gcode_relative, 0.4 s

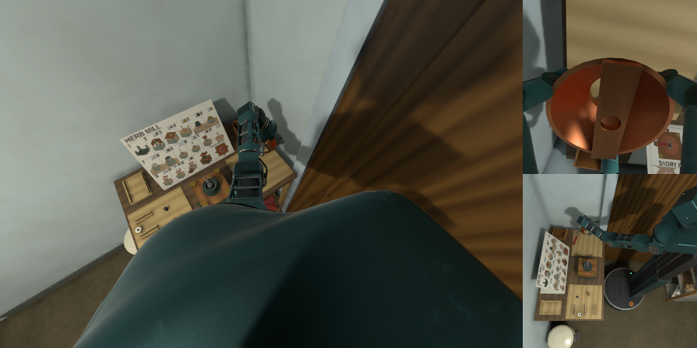R 499 -332 934, 0 0 -100, 34 94 0, 73, tips 0 -50 151, 36 21 150, -36 21 150. Base. Camera 83 -35 1642, 38 -25 -89, -55 -84 0

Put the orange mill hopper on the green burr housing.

G91 G1 X0.6 Y-0.1 Z71.5 A0.3 B0.3 C15.0 S57.7
M100 (middle) 0.5 1.0 -0.5
